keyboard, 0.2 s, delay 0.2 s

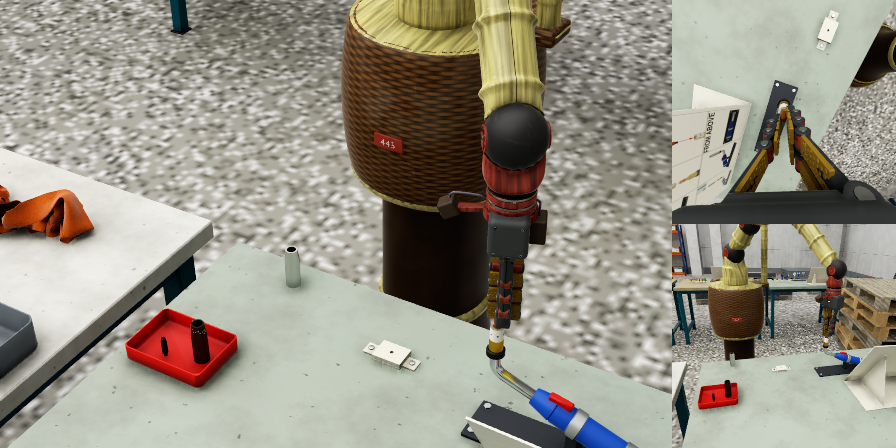R 200 987 1179, 0 100 0, 18 0 98, 8. Base. Camera 1209, -2 58 82, 100 3 0

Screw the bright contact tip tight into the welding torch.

> a2 s2 e26 x8
